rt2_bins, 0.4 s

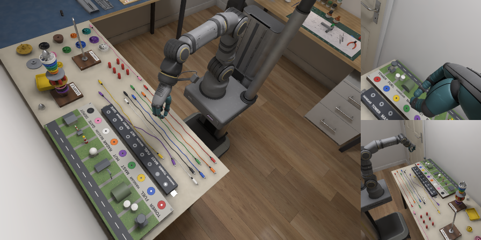R 506 105 342, -4 25 -97, 99 15 0, 0, tips 13 32 102, 14 46 103, 5 37 62. Base. Camera 805 411 987, -43 -33 -84, -75 65 13

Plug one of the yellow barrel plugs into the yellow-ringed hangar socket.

0 128 128 128 128 128 128 235 127 117 131 126 138 131 128 128 129 128 128 128
